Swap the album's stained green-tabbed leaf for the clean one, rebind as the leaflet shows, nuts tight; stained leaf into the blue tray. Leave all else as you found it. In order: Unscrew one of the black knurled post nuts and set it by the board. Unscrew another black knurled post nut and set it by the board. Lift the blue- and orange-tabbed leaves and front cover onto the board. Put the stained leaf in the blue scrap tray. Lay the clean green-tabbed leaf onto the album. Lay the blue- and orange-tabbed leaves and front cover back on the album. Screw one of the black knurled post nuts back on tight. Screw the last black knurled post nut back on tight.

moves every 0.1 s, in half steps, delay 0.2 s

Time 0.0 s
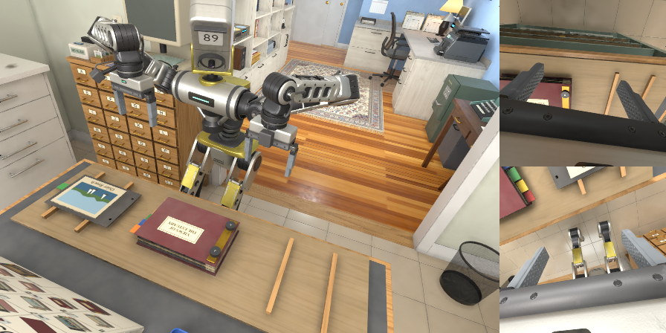C536 R426600433500600500413500549110e388558493 L520611402500600500587500451110e574570448

hold
R500494500 L500494500
R500482500e500482500 L500482500e500482500
R500466500e500464500 L500466500e500464500
R500454500e500456500 L500454500e500454500
R500448500e503456500 L500448500e498454501
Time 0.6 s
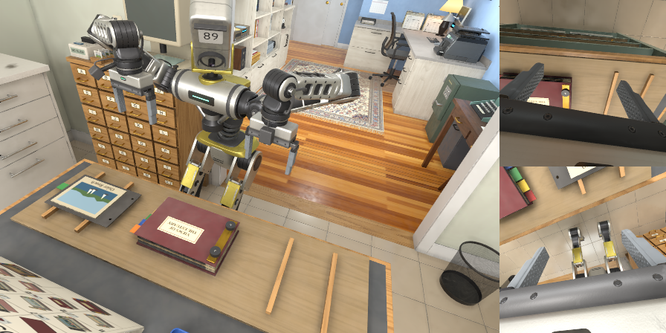C536 R426595433500600500413500549110e388554493 L520607402500600500587500451110e574566448

R500454500e503458500 L500454500e498456501
R500460500e500460500 L500460500e500460500
R500466500e497462500 L500466500e502464499
R500478500e494468499 L500478500e503472497
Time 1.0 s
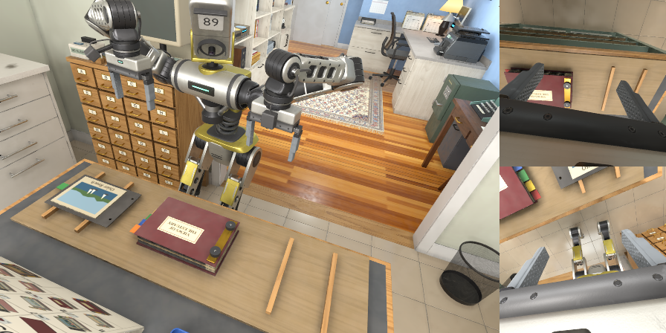C536 R426585433500600500413500549110e389544493 L520597402500600500587500451110e573557448

hold
hold
hold
hold
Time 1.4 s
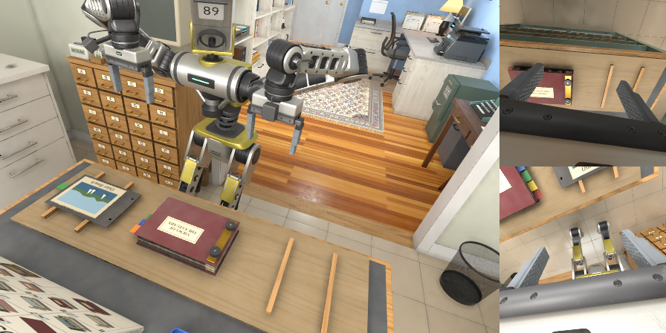C536 R426583433500600500413500549110e388541493 L520594402500600500587500451110e574553448

hold
B500500502
B500500507
B500500515
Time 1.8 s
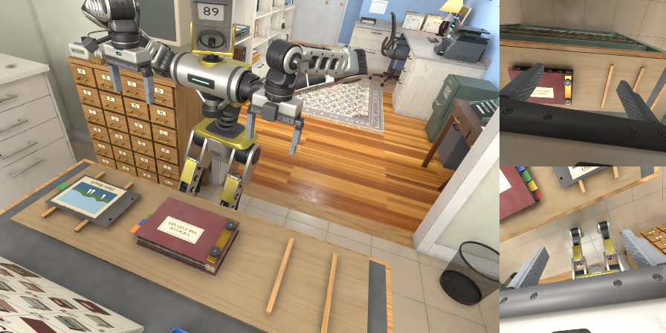C536 R426582433500600500413500549110e388541493 L520594402500600500587500451110e574553448

B500500524
B500500532
L501500502 B500500540
R502500499 B500500547
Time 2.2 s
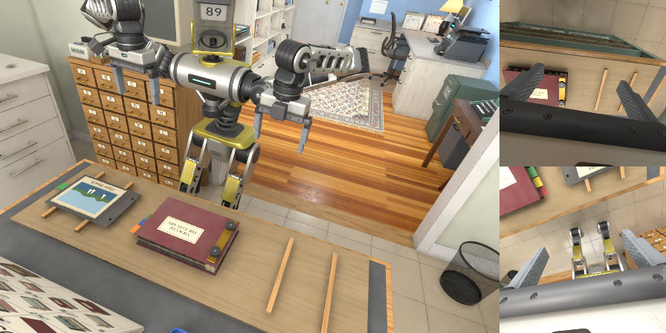C536 R432582430500600500410500543110e390541487 L528594405500600500590500457110e578553455

L503500500 B500500554
B500500560
B500500566
B500500570
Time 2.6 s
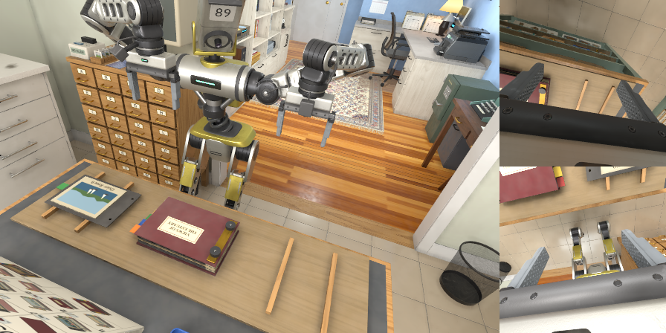C536 R447582423500600500404500528110e397541473 L546594415500600500596500472110e588554472

B500500574
B500500578
R501500502 B500500580
L501500502 B500500581
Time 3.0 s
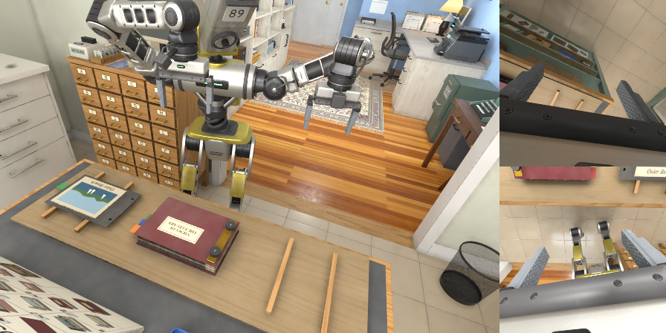C536 R470582419500600500400500506110e409541456 L568594433500600500600500494110e596554499

B500500582
B500500581
B500500580
B500500578
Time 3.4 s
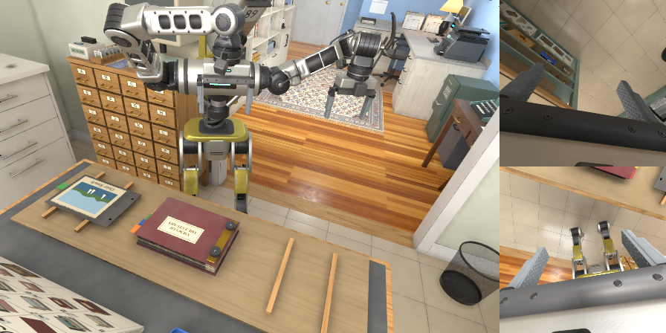C536 R495582421500600500402500481110e427541442 L587594459500600500598500519110e598554529

B500500575
B500500570
B500500566
L499500498 B500500561
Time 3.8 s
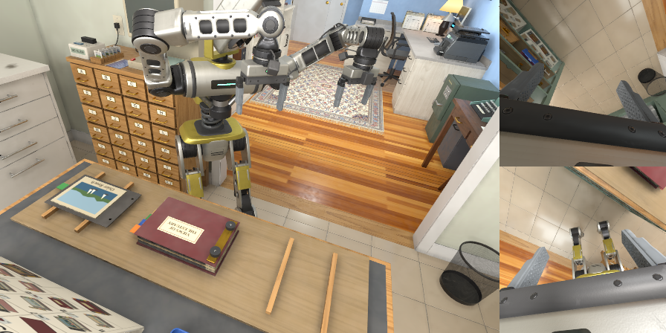C536 R517582428500600500409500459110e447541433 L598594486500600500591500541110e592554556

B500500555
B500500547
R499500498 B500500540
B500500533
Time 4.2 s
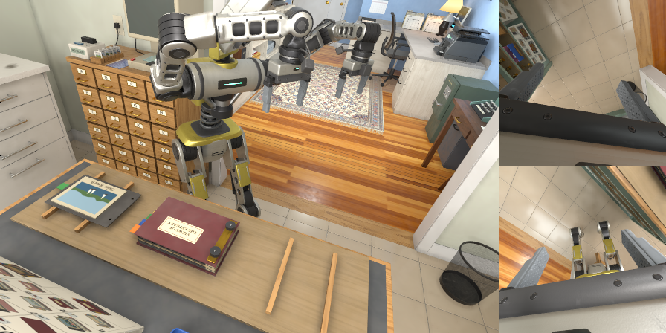C536 R532582436500600500417500444110e462541429 L602594507500600500583500556110e584554575

B500500525
L500500497 B500500516
R499500498 B500500508
B505500502
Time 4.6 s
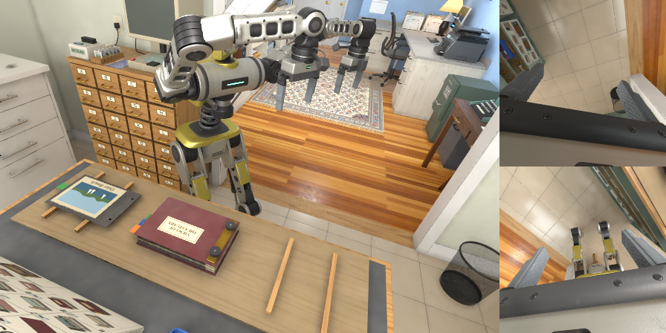C536 R539582441500600500422500438110e469541428 L602594517500600500578500562110e580553584

B516500499
B530500499
R503502495 L503502495 B543500500
B552500501
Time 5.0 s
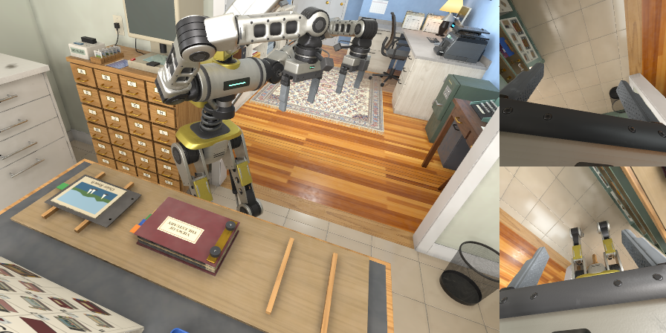C536 R542582436500600500422500438110e473541423 L606594512500600500578500562110e584553579

B558500500
L500500500 B560500500
B558500500
B552500500
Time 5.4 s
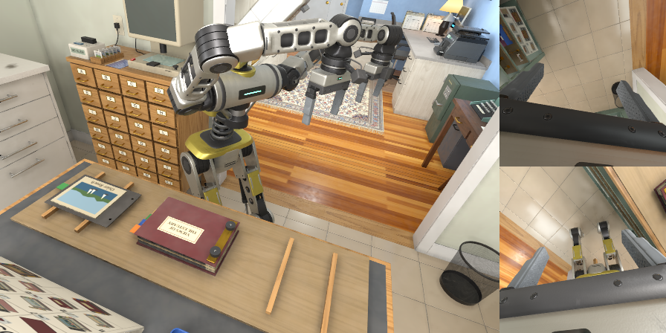C536 R558582417500600500422500438110e488541404 L622594492500600500578500562110e599553559

B544500500
B532500500
B518500500
B506500498
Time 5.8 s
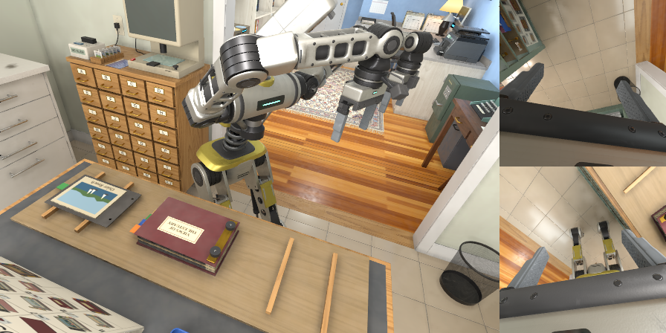C536 R571583401500600500422500438110e501541388 L634594476500600500578500562110e611553544

B499500490
B498500478
L500500497 B500500464
B501500452
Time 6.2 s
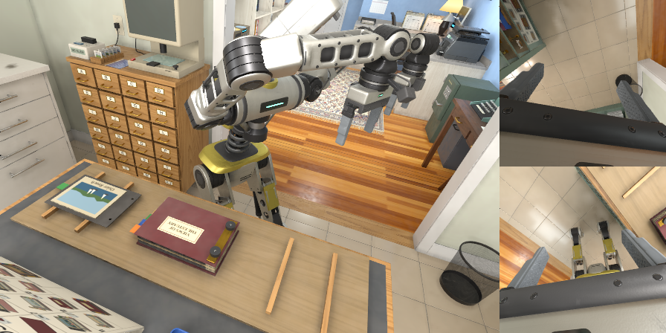C536 R569582399500600500420500440110e499541388 L635594472500600500580500560110e614553540

L500500497 B501500442
R497500500 L499500498 B500500435
B500500429
R499500498 B500500426
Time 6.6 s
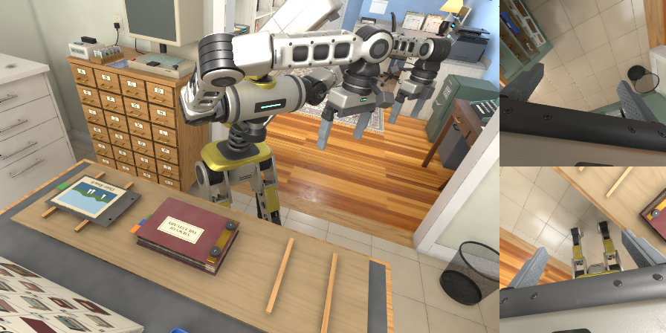C536 R554582389500600500411500454110e483541390 L632594450500600500589500545110e623553521

B501500426
B500500428
B500500432
B500500438
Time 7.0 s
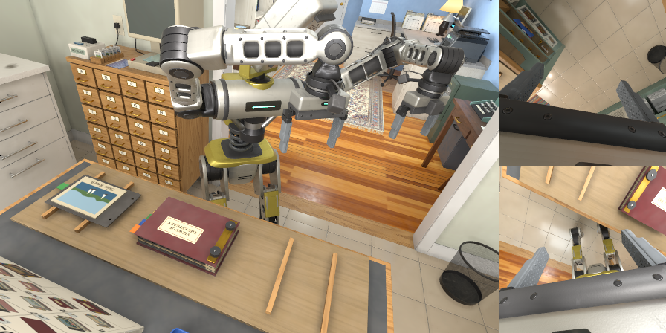C536 R533582381500600500403500476110e464541398 L622594423500600500597500524110e629553494

B500500447
B500500458
R501500502 B500500471
L501500502 B500500484
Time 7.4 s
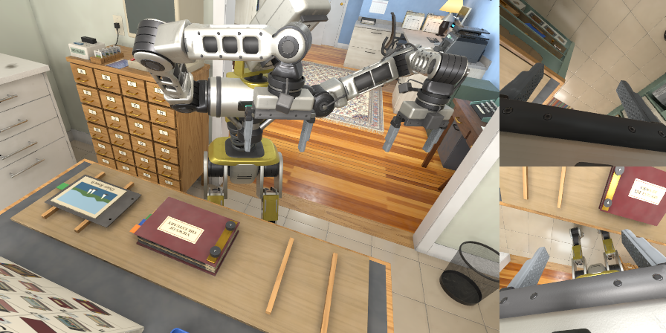C536 R516582379500600500400500492110e451541407 L611594406500600500600500508110e630553474

R503500500 L503500503
hold
hold
R500500500
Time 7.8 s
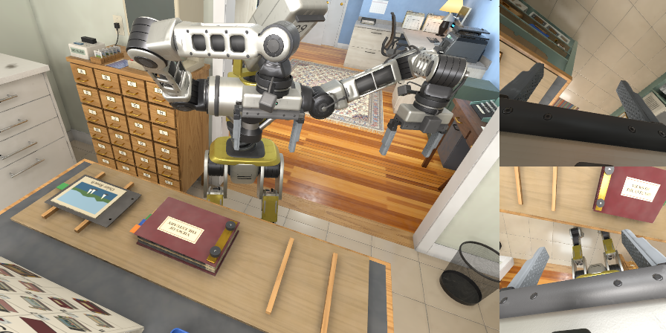C536 R514582379500600500400500495110e449541409 L609594403500600500600500505110e630553471

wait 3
L500502497
L499506496497498503500
L499512493495494504500
L500518487492492506500
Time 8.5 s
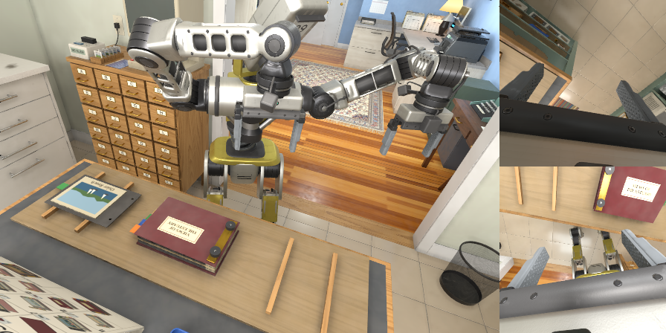C536 R514582379500600500400500495110e449541409 L609594403500600500600500505110e630554471

L499522483491492508500e507514505
L496524480489490509500e508514506
L494528477486488511500e509520505
L493534472486488514500e512526505
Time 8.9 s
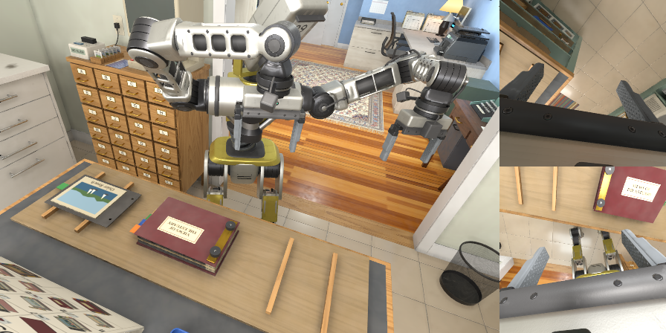C536 R514582379500600500400500495110e449541409 L609599400495600494599506511110e632557472

L492536468484486516500e514532504
L486538465481484518500e515538503
L479540463481484521500e515540503
L473540458481482524500e515544503
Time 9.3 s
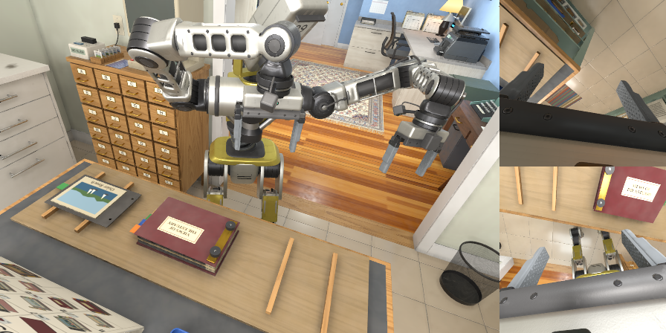C536 R514582379500600500400500495110e449541409 L607606393486597481596518520110e635564473

L466540456479482528500e514548501
L461536452477482529500e514554499
L455532452476484530500e512554495
L448526450474486532500e511556494
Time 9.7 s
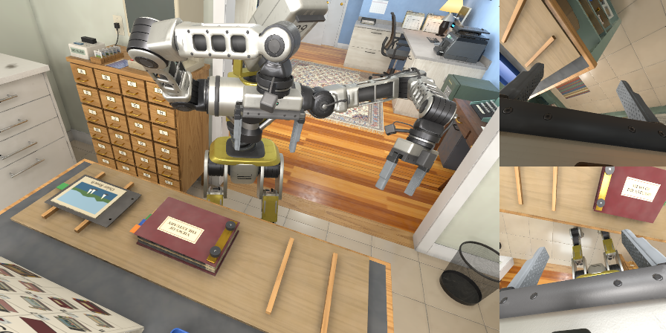C536 R514582379500600500400500495110e449541409 L601615384471589464587540528110e638574473

L443516446470488533500e508556491
L439502444465492529500e507552489
L439486442455496524500
L443462438445504515500
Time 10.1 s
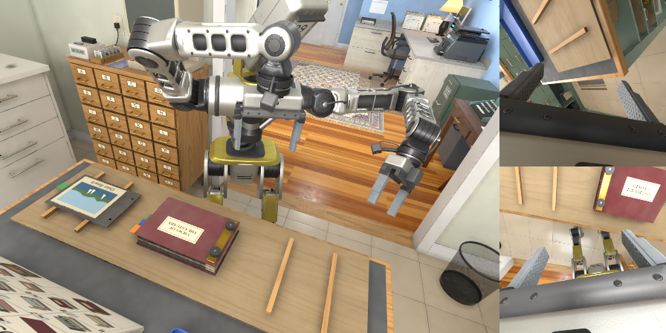C536 R514582379500600500400500495110e449541409 L590620373457570444572564525110e640586470

L452440441433510498500e501544476
L464422450426512483500e497528477
L469410463423514470500e499516483
L476406473423512463500e498512481
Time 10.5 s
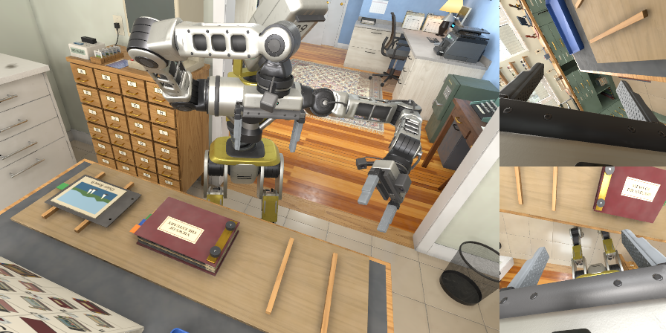C536 R514582379500600500400500495110e449541409 L578610360450538422569572491110e639596466

L476402486420512457500e497508484
L470402499421512451500e499508486
L465402511420512450500e499506486
L458408522418512448500e496502480
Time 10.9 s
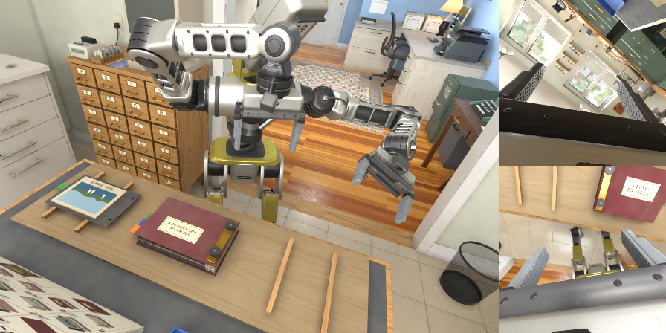C536 R514582379500600500400500495110e449541409 L572589355448504415582531451110e639598462

L451416532419510445500
L445428543419510445500
L440440550419512445500
L438454557420514444500e496500480
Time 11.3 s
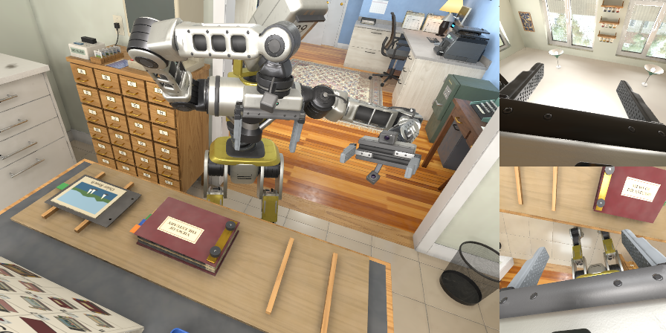C536 R514582379500600500400500495110e449541409 L562570361436478426576463446110e638598458

L436472561420514441500
L436490561422512443500
L436504558425514443500
L440522552429514442500
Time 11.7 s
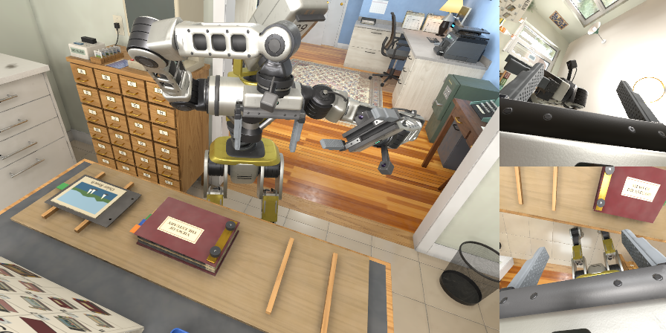C536 R514582379500600500400500495110e449540408 L548562374418472450543412480110e637598453

L443536544434516443500
L447552536440518443500
L449566524450518443500
L452576514464518444500
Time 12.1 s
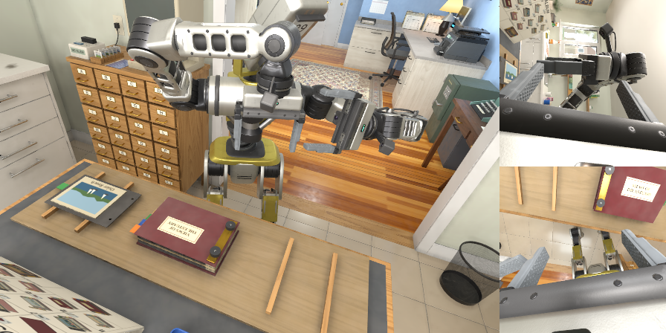C536 R514582379500600500400500495110e449540408 L535567384405490472502404527110e636595447

Re501500502 L460578505480516447500e483466454
L467580498491512451500e480456460
L476578493496506454500e479456463
L485574489499502454500e478460464
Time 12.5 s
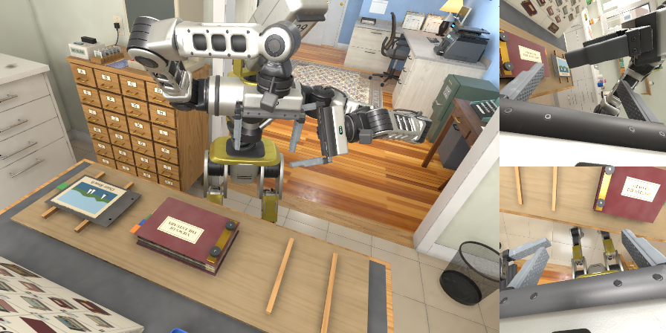C536 R514582379500600500400500495110e449541409 L525584387405525483470419551110e632589437

L494572487500500456500e476454468
L504568483500498456500e480452475
L516560479498494457500e478452479
L524554475497492458500e480452485
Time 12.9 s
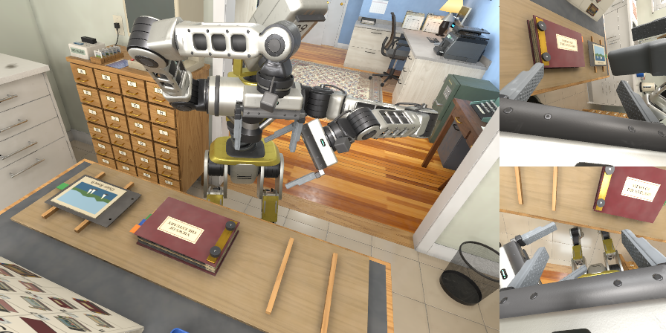C536 R514582379500600500400500495110e449540409 L522600384418555484446434552110e627579430

L530548473495492460500e477450488
L535540471494490461500e481454492
L541532471491488464500e481458495
L544526472490488466500e483460498
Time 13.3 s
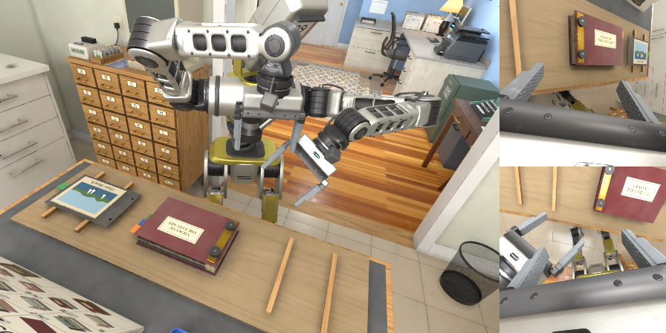C536 R514582379500600500400500495110e449540409 L528612379440577479426456550110e622569427

L544520472493488469500e482462500
L542514473493488472500e483466501
L541508474492488475500e487470503
L538502477492490478500e487472503
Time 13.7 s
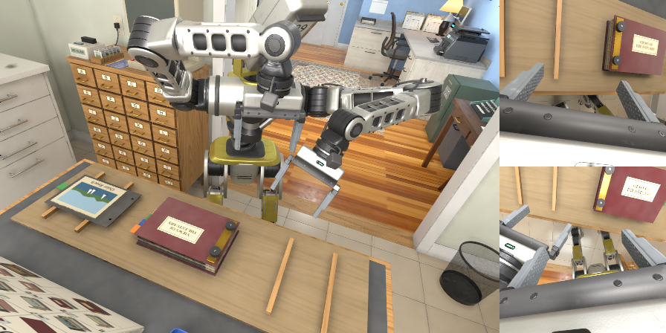C536 R514582379500600500400500495110e449541409 L537617372462587469413478545110e619561427

L534502482493492482500e488476505
L527500486494492487500e491480505
L521498488495494488500e494486502
L516498492495496491500e494490502
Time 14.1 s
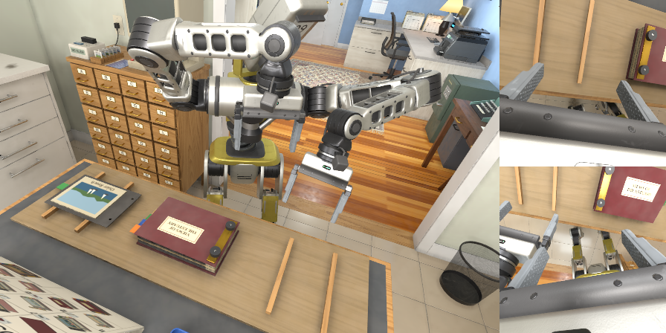C536 R514582379500600500400500495110e449540409 L545618368478590462408494539110e616556428

L511500494
hold
L500500500502500499500
hold
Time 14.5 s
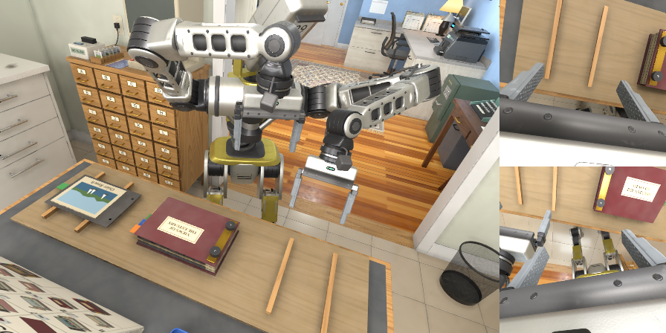C536 R514582379500600500400500495110e449541409 L548618366484590459407500537110e616555428

hold
R497506500500518500460
R494514499500538500460
R490524498500562500460
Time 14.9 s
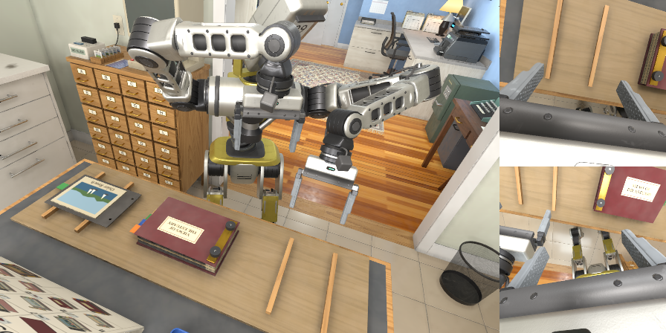C536 R514582379500600500400500496109e449540409 L548618366484590460407500537110e616555428

R487532497500584500465
R487538497500598500500e490484516
R486538499500604500500e492480519
R486538499500608500500e496484517
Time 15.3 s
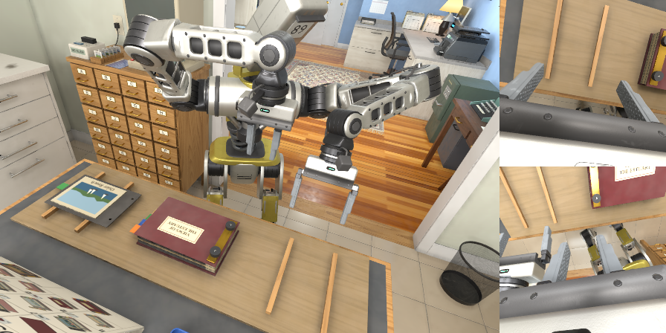C536 R511588378500600500412500547035e447539411 L548618366484590460407500537110e616555428

R485540497500608500500e498484517
R485540497500606500500e502484519
R486538499500606500500e505484519
R485538497500606500500e507486515
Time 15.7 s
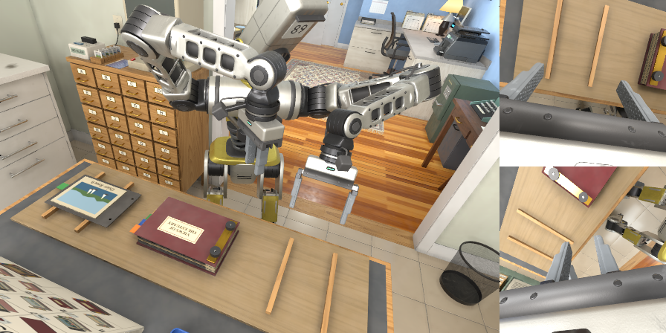C536 R508597378500600500473500596035e447535415 L548618366484590460407500537110e616555428

R485540497500606500500e499494506
R485540497500606500500e492506494
R486540496500608500500e486514486
R486540496498608501500e487514487
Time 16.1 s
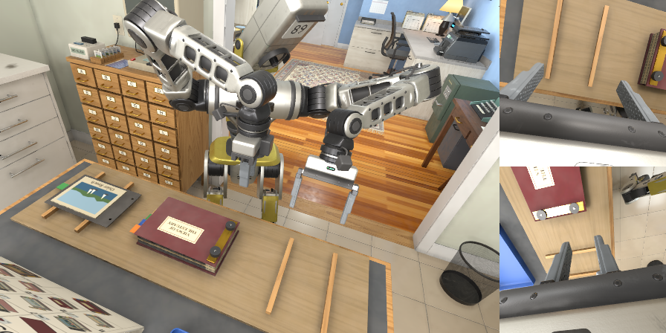C536 R505606377500600501551499586035e447534416 L548618366484590460407500537110e616555428

R486540499498606501500e487514487
R486540499500606500500e484516484
R487540497500606500500e485520481 L500500500
R487544497500608500500e485524481
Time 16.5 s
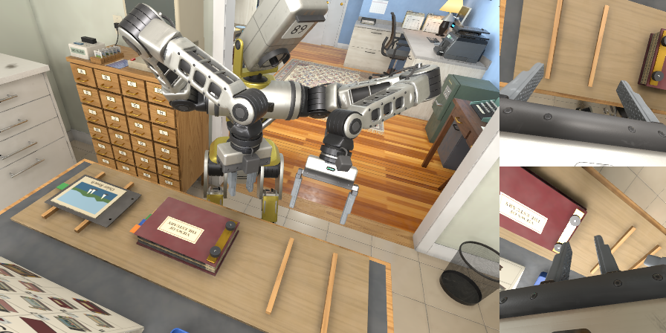C536 R502615377500600500597500523035e444537413 L548618366484590460407500537110e616555428

R489546499500608500500e486524480
R489550499500606500500e488526479
R492552496500606500500e491530476
R494554499500602500500e500524482
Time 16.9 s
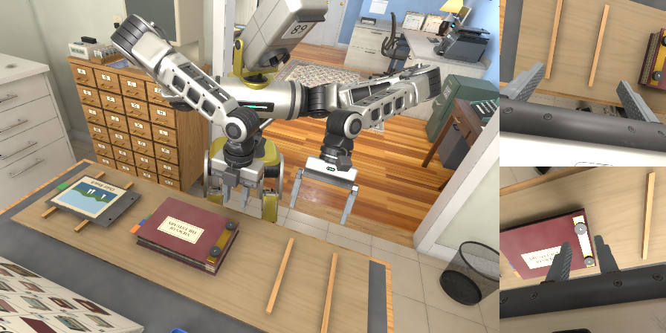C536 R499625376500600500584500445035e441543408 L548618366484590460407500537110e616555428

R497552500500592500500e515510490
R498542501500570500500e520500496
R500528500500546500500e516498497
R500514500498522501500e509500498
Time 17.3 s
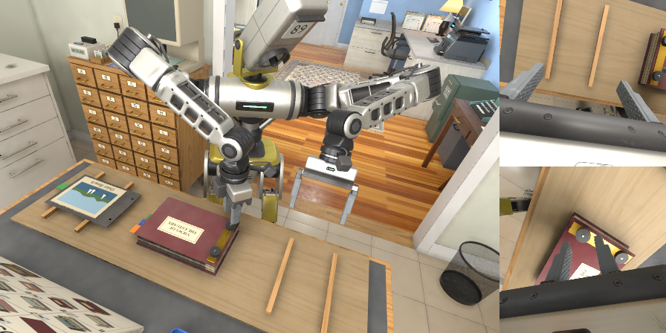C536 R498636376500600500527500404035e443546405 L548618366484590460407500537110e616555428

Re503500500
R500500500500500500500
hold
R500502500500502500500
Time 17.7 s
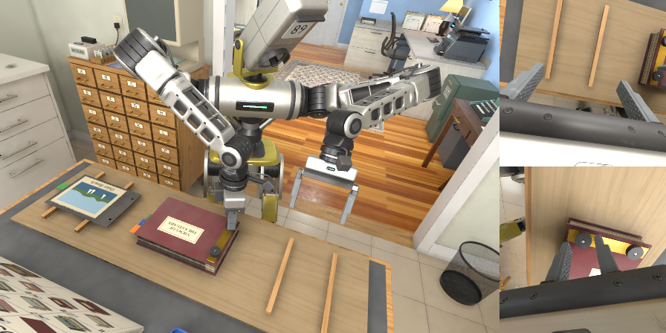C536 R498639376500600500513500401035e444546405 L548618366484590460407500537110e616555428

R500512500500512500500
R500520500500522500500
R500520500500526500500
R499516498500526500465
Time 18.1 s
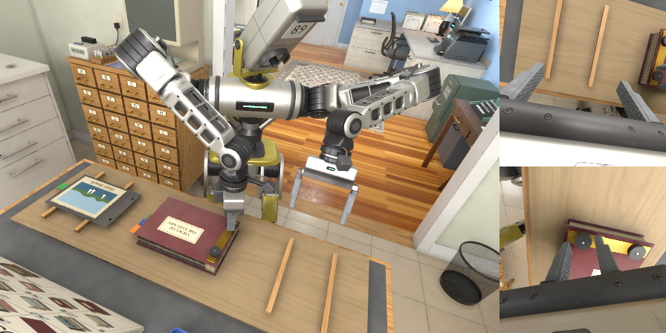C536 R498641376500600500504500400035e445546405 L548618366484590460407500537110e616555428

R500508497500516500500
hold
hold
R500502500502494499500
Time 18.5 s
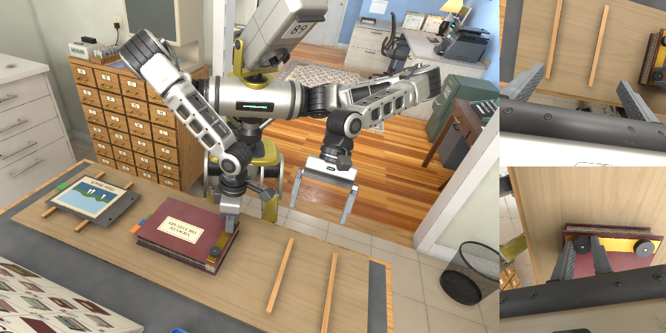C536 R498643376500600500492500400025e447546404 L548618366484590460407500537110e616555428

R500502500502452499500
R500502500500406500500e468532483
R500500500500386500500e459544479
R500500500500384500500
